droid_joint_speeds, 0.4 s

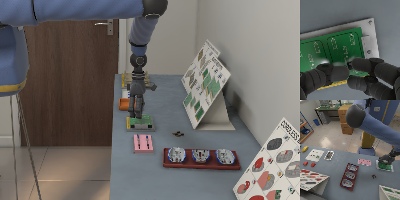R joints 96 8 -118 102 -66 0 -64, 648 81 829, -1 -6 -100, -38 -92 6, 0, tips 0 -13 159, 15 11 161, -15 7 159. Torso joints 742. Base. Camera 328 -2058 1554, 17 94 -29, 99 -17 2

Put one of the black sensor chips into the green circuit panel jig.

[-0.02, 0.00, 0.00, -0.01, 0.00, -0.01, 0.00, 1.00, 0.000, 0.000, 0.000, 0.000, 0.000, 0.000, 0.000, 0.000, 0.000, -0.001, 0.000, 0.000, 0.002]
